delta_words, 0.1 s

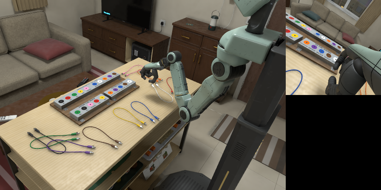R 101 796 1282, -13 99 -3, -77 -9 63, 11, tips 22 35 129, 24 78 131, 8 52 89, -13 48 80. Base. Camera 931, 5 58 81, 100 -9 0

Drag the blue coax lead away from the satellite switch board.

R left 31 down 30 near 21 tipnear 2 ccw 1 close 1t500500501i500500500m500500500r500500500 B500500500
